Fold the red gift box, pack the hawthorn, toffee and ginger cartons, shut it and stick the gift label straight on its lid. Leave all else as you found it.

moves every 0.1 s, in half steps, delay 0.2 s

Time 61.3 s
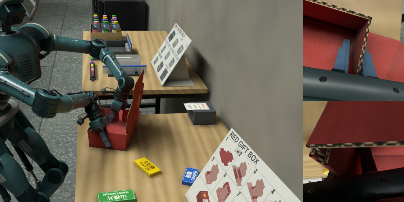C524 R470721626544587476515519597020e420652572 L463726688465594503511501599014e443652747

R504504499501500502500
hold
hold
R501506498
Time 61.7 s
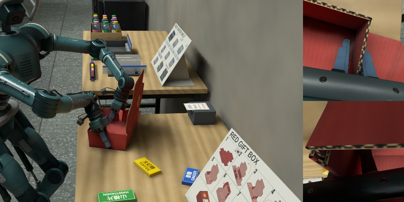C524 R470721626544587478515518597020e419652572 L462726688464593503511501599014e443652747

hold
hold
R499502498496502499500
R498498501499506498500
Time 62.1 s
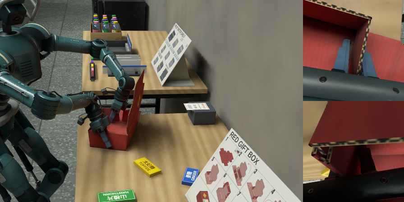C524 R470721626544587479514516598018e419652571 L463726688464593503511501599014e443652747

R499496502505506496500
R502498506509504495500
R504504505507500496509
R501512504
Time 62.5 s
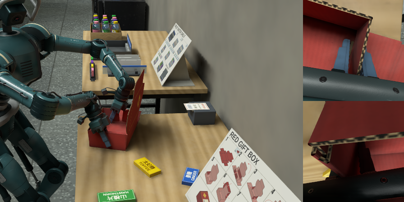C524 R470721626544588482517512598016e418652570 L463726688464593503511501599014e443652747

R501516502
R500522500496500501500
R500522500
hold
